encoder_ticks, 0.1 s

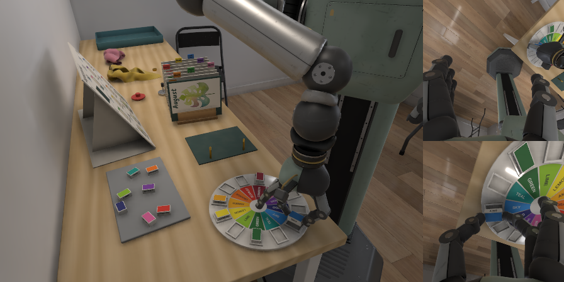R joints 109 10 -114 107 -65 12 -78, 452 -6 44, 1 0 -100, -10 -100 0, 26, tips 0 -23 145, 23 79 145, 0 22 147, -23 86 142. L joints 155 33 -127 113 -75 49 -111, 443 201 319, 0 0 -100, 0 -100 0, 126, tips 0 76 145, 23 -74 147, 0 -74 147, -23 -74 147. Torso joints 646. Base. Camera 886 87 515, -68 -48 -56, -56 83 -3
3288,2164,756,3269,1304,2180,1156,26,0,-23,145,23,79,145,0,22,147,-23,86,142,3813,2423,601,3337,1199,2604,786,126,0,76,145,23,-74,147,0,-74,147,-23,-74,147,646,0,0,2048

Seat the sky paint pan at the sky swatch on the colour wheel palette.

3284,2165,752,3268,1306,2175,1153,12,0,-16,143,23,78,145,0,11,143,-23,89,140,3813,2423,601,3337,1199,2604,786,126,0,76,145,23,-74,147,0,-74,147,-23,-74,147,646,0,0,2048
